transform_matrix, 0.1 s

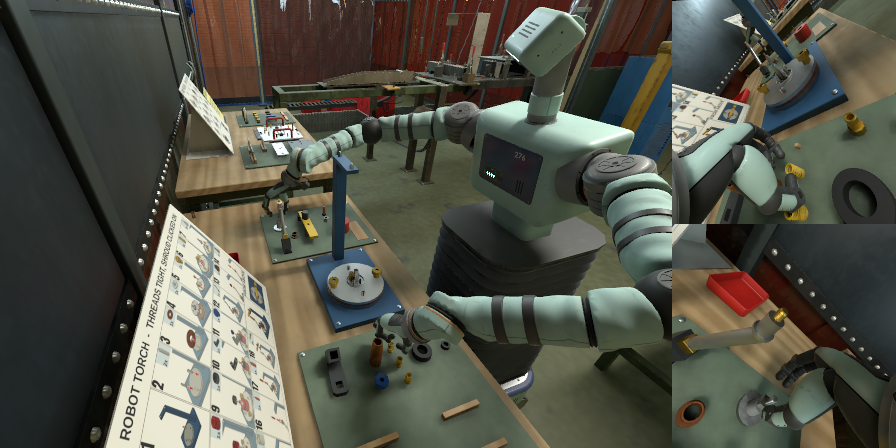R 667 -360 71, -1 0 -100, 99 -15 -1, 34, tips 12 16 104, 20 62 105, 5 62 105. L 518 202 24, -1 0 -100, -51 86 0, 13, tips 14 -21 90, 14 -57 92, 6 -36 62. Base. Camera 781 569 624, -28 -79 -55, -95 32 1
right matrix: 0.148 0.989 -0.008 0.667 0.989 -0.148 0.003 -0.360 0.002 -0.009 -1.000 0.071; gripper: 0.034; thumb: 0.012 0.016 0.104; index: 0.020 0.062 0.105; middle: 0.005 0.062 0.105
left matrix: -0.860 -0.511 -0.005 0.518 -0.511 0.860 0.000 0.202 0.005 0.003 -1.000 0.024; gripper: 0.013; thumb: 0.014 -0.021 0.090; index: 0.014 -0.057 0.092; middle: 0.006 -0.036 0.062
base: 0.000 0.000 0.000

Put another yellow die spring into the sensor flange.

right matrix: 0.148 0.989 -0.008 0.667 0.989 -0.148 0.004 -0.360 0.003 -0.009 -1.000 0.071; thumb: 0.012 0.015 0.105; index: 0.021 0.062 0.105; middle: 0.005 0.063 0.105
left matrix: -0.859 -0.512 -0.002 0.518 -0.512 0.859 0.001 0.202 0.002 0.002 -1.000 0.014; gripper: 0.014
